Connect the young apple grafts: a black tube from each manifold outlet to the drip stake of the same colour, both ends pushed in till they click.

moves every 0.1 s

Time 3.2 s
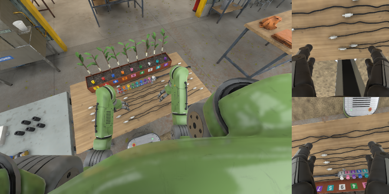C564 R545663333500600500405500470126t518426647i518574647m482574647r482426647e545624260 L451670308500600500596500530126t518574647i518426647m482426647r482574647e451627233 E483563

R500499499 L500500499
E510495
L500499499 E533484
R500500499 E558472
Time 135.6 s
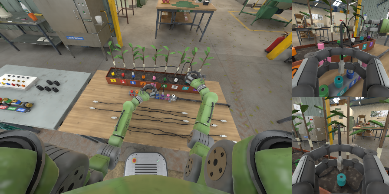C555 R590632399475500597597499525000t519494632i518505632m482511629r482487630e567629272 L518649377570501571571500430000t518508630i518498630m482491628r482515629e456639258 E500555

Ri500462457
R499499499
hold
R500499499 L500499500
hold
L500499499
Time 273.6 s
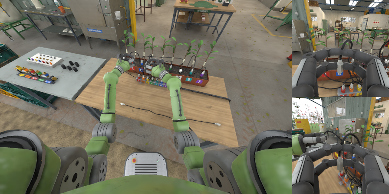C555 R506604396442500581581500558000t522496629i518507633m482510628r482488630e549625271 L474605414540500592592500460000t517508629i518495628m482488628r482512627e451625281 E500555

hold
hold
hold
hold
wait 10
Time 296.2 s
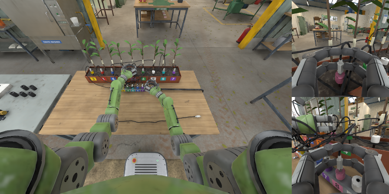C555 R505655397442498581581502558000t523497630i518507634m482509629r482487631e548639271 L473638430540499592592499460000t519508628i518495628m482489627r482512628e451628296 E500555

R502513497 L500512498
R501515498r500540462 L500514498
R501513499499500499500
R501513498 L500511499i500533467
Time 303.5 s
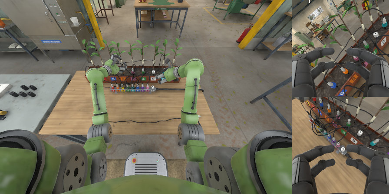C555 R530618375453570554569491572024t518480630i518520631m482520631r482480630e554618278 L457609403540528587563561452024t518520630i518480631m482480631r482520631e445627281 E500555

R554527488498494481500 L467507484497499521500
R552530484497491482500 L464508482496499521500
R551530482496491483500 L462508481495499521500
R551530480495492484500 L462510480494498521500
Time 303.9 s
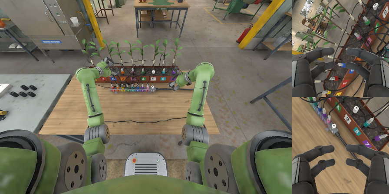C555 R552630369468582547557478579024t518480630i518520631m482520631r482480630e558620276 L442613396528543586543575449024t518520630i518480631m482480631r482520631e442626279 E500555

R551529479495493484500 L464511480494498521500
R550528477494493485500 L467513480493499521500
R549528475492494485500 L470514481491500521500
R549527473491494486500 L472515482490500520500
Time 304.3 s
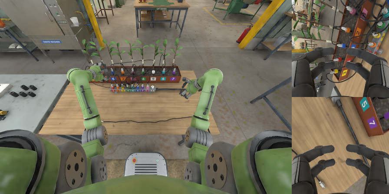C555 R573642360482591537544474586024t518480630i518520631m482520631r482480630e562621273 L427619388512557581520579442024t518520630i518480631m482480631r482520631e441626277 E500555

R548526471491493487500 L475516483490501520500
R547525469490492488500 L478517483490502519500
R546525466488491490500 L482518484489503519500
R545523464487489491500 L486519486488503518500
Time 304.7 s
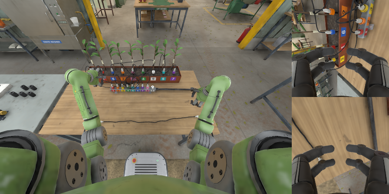C555 R594653347494597522529481594024t518480630i518520631m482520631r482480630e565623270 L417627381496569572496572431024t518520630i518480631m482480631r482520631e441626276 E500555

R542521464487488493500 L490518489488504516500
R537519466488488495500 L492515490489504514500
R529515471490490497500e507495498 L494512491491503511500
R521511477492493498500e505493498 L496509493494502508500e502504504
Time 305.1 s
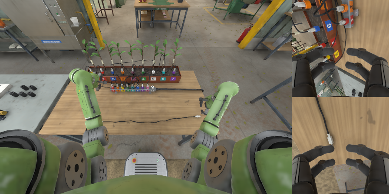C555 R609662332499600504512496599024t518480630i518520631m482520631r482480630e569624269 L413635377485578561479558421024t518520630i518480631m482480631r482520631e442626276 E500555

R511505486495496499500e503494499 L497504495497502504500e500504504
R503502494 L498502498
hold
hold
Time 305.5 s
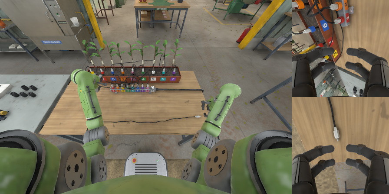C555 R612664329499600500509500600024t518480630i518520631m482520631r482480630e570622269 L412636376483579559475555420024t518520630i518480631m482480631r482520631e442628277 E500555

hold
hold
B496498505
B485492518
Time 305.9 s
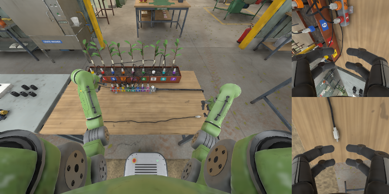C555 R612664328500600500509500600024t518480630i518520631m482520631r482480630e570622268 L412636376483579559475555420024t518520630i518480631m482480631r482520631e442628277 E500555

R500499498 B471485534
B462480545
B461480546
B470484536
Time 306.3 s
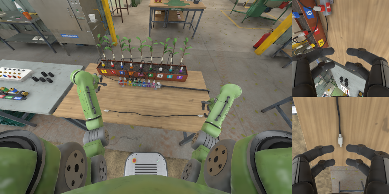C555 R612663329500600501509499600024t518480630i518520631m482520631r482480630e569623271 L412635376483578560475555420024t518520630i518480631m482480631r482520631e442628280 E500555

B485492518
hold
L497507510498500500500
L497505505
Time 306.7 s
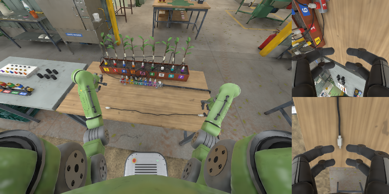C555 R612664329500600500509501600024t518480630i518520631m482520631r482480630e570622268 L412637376483579558475554420024t518520630i518480631m482480631r482520631e442627276 E500555

hold
hold
hold
hold
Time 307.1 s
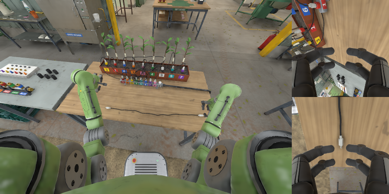C555 R612663329500600500509500600024t518480630i518520631m482520631r482480630e569622270 L412635376483579559475555420024t518520630i518480631m482480631r482520631e442628278 E500555

hold
hold
hold
L502509490495500498500
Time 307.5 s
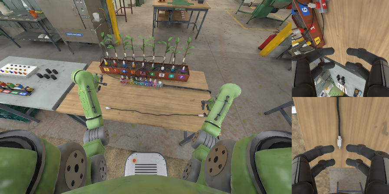C555 R612664329500600500509500600024t518480630i518520631m482520631r482480630e570622268 L412636376483580558475554419024t518520630i518480631m482480631r482520631e442627276 E500555

L505520482489500496500
L508530475483500495500
R500499499 L510534471480500494500
L511535468478500493500
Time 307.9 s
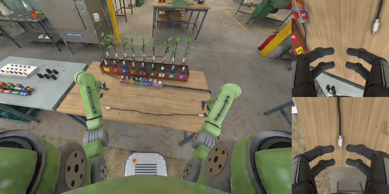C555 R612664329500600500509500600024t518480630i518520631m482520631r482480630e570622269 L416650365490592537479534409024t518520630i518480631m482480631r482520631e442627276 E500555

R500500499 L511533466477500493500
L510528467478500494500
R500499498 L509523469481500495500
L507517475484500496500
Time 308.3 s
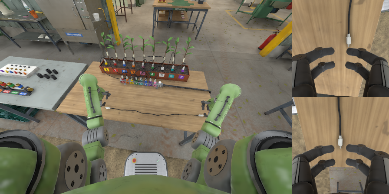C555 R613664329500600500509500600024t518480630i518520631m482520631r482480630e570622268 L420661351497600509481508402024t518520630i518480631m482480631r482520631e443624275 E500555

R500499499500500499500 L505512481488500496500
L502506489493500498500
hold
R500499499
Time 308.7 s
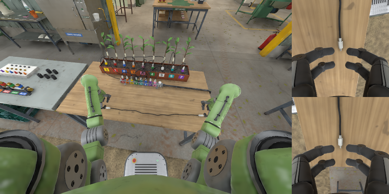C555 R613664329500600500509500600024t518480630i518520631m482520631r482480630e569623268 L421664347500600500481500402024t518520630i518480631m482480631r482520631e442622276 E500555

hold
R499501499 L501501499
R491508500 L509508498500498499500
R482517501500499501500 L517517497500496499500
R480525500 L519525497500495500500
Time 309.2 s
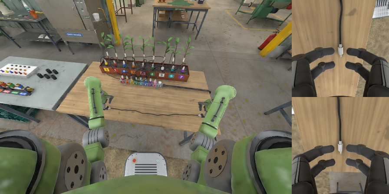C555 R608668329500600500508500600024t518480630i518520631m482520631r482480630e568624267 L426669347500600500484500401024t518520630i518480631m482480631r482520631e444623275 E500555

R483528500 L516528498500495500500
R490527500 L510526499
R496522500 L504522499
R500517499 L500517499
